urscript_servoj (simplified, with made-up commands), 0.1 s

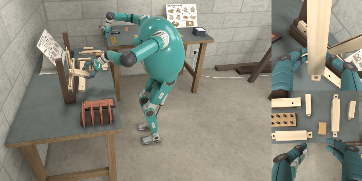R joints 15 80 13 126 78 -92 126, 396 -403 940, 28 0 -96, 2 -100 0, 52, tips 0 -35 145, 12 34 146, -12 34 147. L joints 86 63 -84 120 21 -71 -132, 586 171 915, 82 0 -58, 38 -75 54, 39, tips 0 28 144, 12 -28 147, -12 -28 146. Torso joints 451. Base. Camera 484 1562 1703, -16 -80 -57, -98 19 1
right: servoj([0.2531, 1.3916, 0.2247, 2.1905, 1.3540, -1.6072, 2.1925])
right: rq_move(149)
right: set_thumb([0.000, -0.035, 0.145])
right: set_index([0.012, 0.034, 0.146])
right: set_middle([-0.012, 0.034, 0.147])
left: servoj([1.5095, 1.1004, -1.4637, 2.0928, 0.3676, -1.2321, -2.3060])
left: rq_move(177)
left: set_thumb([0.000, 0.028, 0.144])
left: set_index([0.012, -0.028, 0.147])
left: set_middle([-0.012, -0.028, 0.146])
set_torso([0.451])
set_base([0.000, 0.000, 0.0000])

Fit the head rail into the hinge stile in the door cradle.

right: rq_move(148)
right: set_thumb([0.000, -0.036, 0.145])
right: set_index([0.012, 0.035, 0.146])
left: servoj([1.5029, 1.1454, -1.5188, 2.0996, 0.1704, -1.2053, -2.3814])
left: rq_move(207)
left: set_thumb([0.000, 0.001, 0.134])
left: set_index([0.012, -0.005, 0.139])
left: set_middle([-0.012, -0.005, 0.139])
